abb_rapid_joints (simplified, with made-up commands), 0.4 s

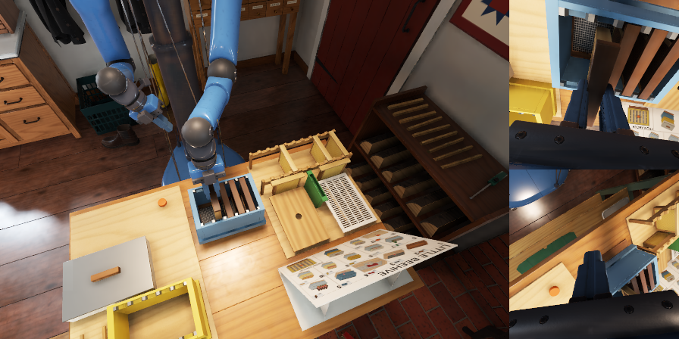R joints 0 -16 139 31 -111 29, 331 -111 245, 13 48 -87, 22 84 50, 0. L joints -28 32 75 -7 -93 25, 615 -38 211, 27 -1 -96, 4 100 0, 19. Torso joints 774. Base. Camera 1011 -79 921, -51 23 -83, 36 93 4
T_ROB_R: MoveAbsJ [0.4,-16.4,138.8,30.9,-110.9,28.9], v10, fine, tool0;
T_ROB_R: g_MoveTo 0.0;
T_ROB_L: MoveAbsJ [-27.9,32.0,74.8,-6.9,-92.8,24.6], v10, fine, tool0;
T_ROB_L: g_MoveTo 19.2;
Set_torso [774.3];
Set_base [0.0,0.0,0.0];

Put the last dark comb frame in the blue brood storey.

T_ROB_R: g_MoveTo 0.2;
T_ROB_L: MoveAbsJ [-28.1,30.1,66.2,-7.5,-81.2,26.1], v200, fine, tool0;
T_ROB_L: g_MoveTo 0.2;
Set_base [0.0,0.1,0.0];
